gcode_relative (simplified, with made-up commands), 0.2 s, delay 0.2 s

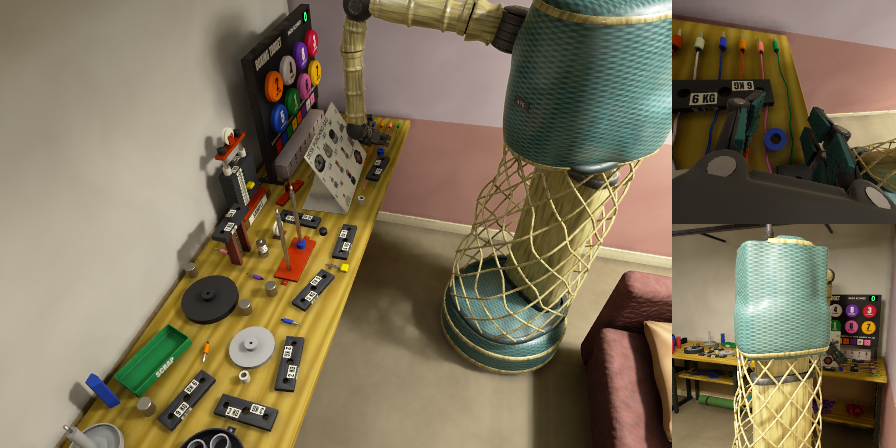R 328 -648 78, -68 -38 -62, -49 87 0, 58. Base. Camera 1126 887 1194, -24 -68 -69, -92 39 -7

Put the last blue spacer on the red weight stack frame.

G91 G1 X0.2 Y-0.3 Z-17.5 A0.3 B-0.5 C-0.1 S58.5
